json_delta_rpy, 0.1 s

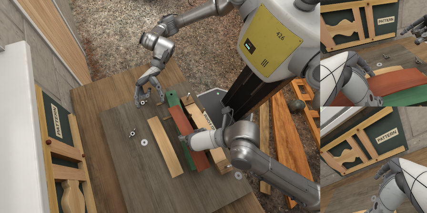R 639 14 216, 13 87 -48, 97 -22 -14, 57, tips 10 1 134, 17 101 135, 6 47 80, -11 43 71. L 540 184 160, 1 -46 -89, -100 0 -1, 33, tips 13 -16 134, 17 -83 136, 7 -49 68, -11 -47 60. Base. Camera 719 318 835, -16 -40 -90, -92 39 -1

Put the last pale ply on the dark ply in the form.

{"right": {"position": {"x": 0.4, "y": 17.4, "z": -13.9}, "rotation": {"roll": -2.8, "pitch": -0.4, "yaw": 2.1}}, "left": {"position": {"x": -21.9, "y": -0.1, "z": -2.1}, "grip": 0.18}}
